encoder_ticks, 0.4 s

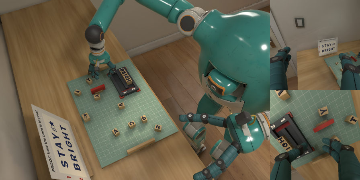R joints 47 103 -30 112 99 -81 69, 409 -438 76, 0 -1 -100, 76 -65 1, 39, tips 0 -28 145, 12 27 146, -12 28 147. L joints 78 76 -14 130 -109 66 -50, 519 135 382, 77 -54 -35, -58 -82 0, 126, tips 0 75 145, 12 -74 147, -12 -74 147. Torso joints 419. Base. Camera 759 251 904, -38 -49 -78, -75 66 -5
2588,3223,1707,3318,3174,1128,2837,39,0,-28,145,12,27,146,-12,28,147,2941,2910,1894,3525,807,2796,1476,126,0,75,145,12,-74,147,-12,-74,147,419,0,0,2048

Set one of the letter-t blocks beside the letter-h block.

2646,3118,1690,3124,3114,1060,3005,39,0,-29,145,12,27,146,-12,28,147,2940,2911,1895,3525,807,2795,1476,126,0,75,145,12,-74,147,-12,-74,147,419,0,0,2048
